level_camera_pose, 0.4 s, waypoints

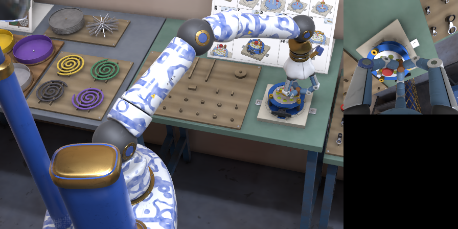R 262 1254 1283, 1 100 0, 17 0 -99, 10, tips 0 -13 130, 11 7 130, -11 6 130. Base. Camera 1317, -7 71 70, 99 10 0
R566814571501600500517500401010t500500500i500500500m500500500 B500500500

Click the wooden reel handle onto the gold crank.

R566816571501600500517500401000t500512492i482489486m519490486
